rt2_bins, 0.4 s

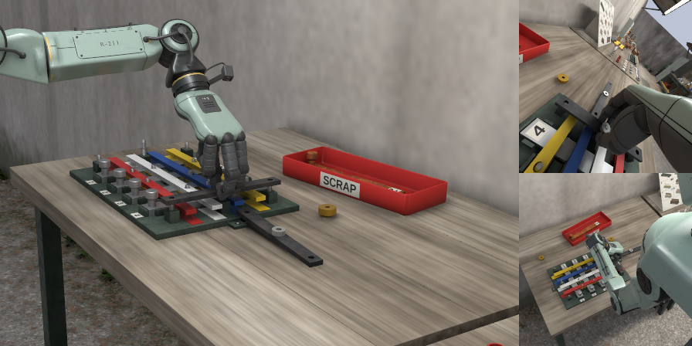R 549 -244 46, -1 -3 -100, -11 -99 3, 18, tips 19 38 148, 31 75 150, 8 75 150, -13 52 67. Base. Camera -262 -1365 501, 59 75 -30, 78 -62 1

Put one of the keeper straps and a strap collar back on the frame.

0 128 128 123 128 128 128 248 128 128 128 128 128 128 128 128 128 128 128 128 128 128 128
